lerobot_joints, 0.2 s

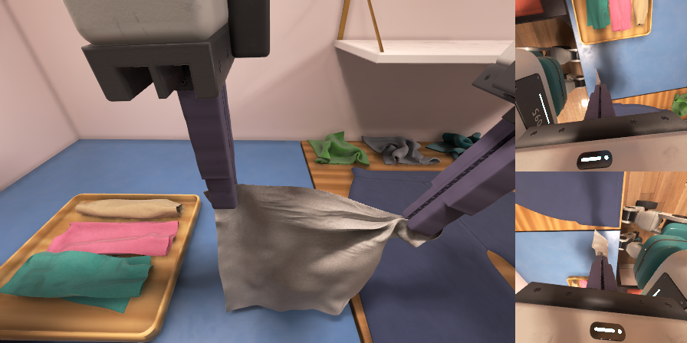R joints 140 52 -101 115 136 -86 -22, 332 -140 235, 3 31 -95, -100 5 -1, 3. L joints 147 26 -100 105 140 -92 -7, 310 67 266, 7 -3 -100, 99 12 7, 2. Torso joints 202. Base. Head 8 36. Camera 157 12 407, 80 11 -59, 14 -99 0
{"right_j1.pos": 139.8, "right_j2.pos": 52.2, "right_j3.pos": -101.3, "right_j4.pos": 114.9, "right_j5.pos": 135.9, "right_j6.pos": -85.9, "right_j7.pos": -22.1, "right_grip.pos": 2, "left_j1.pos": 147.3, "left_j2.pos": 26.2, "left_j3.pos": -99.7, "left_j4.pos": 104.8, "left_j5.pos": 139.7, "left_j6.pos": -91.6, "left_j7.pos": -7.3, "left_grip.pos": 2, "t1.pos": 202.3, "forward.pos": 0.0, "left.pos": 0.0, "turn_left.pos": 0.0, "pan.pos": 7.9, "tilt.pos": 35.9}

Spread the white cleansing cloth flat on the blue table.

{"right_j1.pos": 139.8, "right_j2.pos": 52.2, "right_j3.pos": -101.3, "right_j4.pos": 114.9, "right_j5.pos": 135.9, "right_j6.pos": -85.9, "right_j7.pos": -22.2, "right_grip.pos": 3, "left_j1.pos": 147.3, "left_j2.pos": 26.2, "left_j3.pos": -99.7, "left_j4.pos": 104.8, "left_j5.pos": 139.7, "left_j6.pos": -91.6, "left_j7.pos": -7.3, "left_grip.pos": 2, "t1.pos": 202.3, "forward.pos": 0.0, "left.pos": 0.0, "turn_left.pos": 0.0, "pan.pos": 7.8, "tilt.pos": 35.9}
